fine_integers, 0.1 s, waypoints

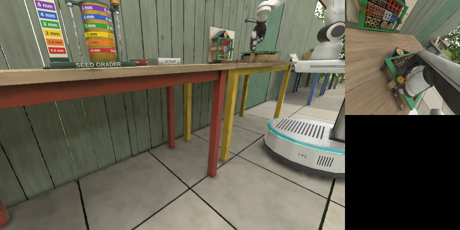R 525 101 921, 1 -4 -100, 43 -90 4, 33, tips 21 39 176, 34 93 178, 9 94 178, -14 57 94, -31 55 85. Base. Camera -27 1587 807, 70 -63 -33, -67 -74 -2
52461,10086,92150,30286,6829,-6,3279,2115,3933,17646,3381,9330,17798,902,9354,17773,-1387,5694,9354,-3054,5536,8456,0,0,0

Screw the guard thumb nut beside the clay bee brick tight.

52171,10032,92326,25920,17185,416,3301,2136,3851,17647,3379,9334,17796,900,9360,17770,-1391,5682,9358,-3046,5532,8459,-2,39,2
